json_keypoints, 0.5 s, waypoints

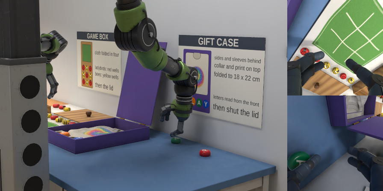R 554 -71 61, 25 67 -70, 18 67 72, 54, tips 0 -38 146, 12 32 147, -12 33 146. L 342 432 156, 11 7 -99, -40 92 2, 43, tips 0 30 145, 12 -30 147, -12 -29 147. Base. Camera -824 -1128 454, 75 64 -16, 65 -76 0
{"right": {"points": [524.4, -152.2, 144.1, 547.1, -96.0, 34.1, 560.6, -46.4, 87.0], "thumb": [0.0, -38.2, 145.7], "index": [11.5, 32.5, 146.7], "middle": [-11.5, 32.8, 146.3]}, "left": {"points": [329.5, 424.3, 275.4, 329.7, 461.3, 157.0, 354.6, 403.6, 155.7], "thumb": [0.0, 30.3, 145.3], "index": [11.5, -29.7, 147.0], "middle": [-11.5, -29.5, 146.6]}, "base": [0.0, 0.0, 0.000]}

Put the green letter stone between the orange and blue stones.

{"right": {"points": [528.7, -141.8, 161.1, 547.9, -110.3, 41.7, 551.5, -50.8, 78.5], "thumb": [0.0, -34.1, 145.8], "index": [11.5, 32.8, 146.7], "middle": [-11.5, 33.2, 146.3]}, "left": {"points": [329.5, 424.5, 275.3, 329.6, 461.4, 156.9, 354.5, 403.7, 155.6], "thumb": [0.0, 30.5, 145.3], "index": [11.5, -29.9, 147.0], "middle": [-11.5, -29.6, 146.6]}}
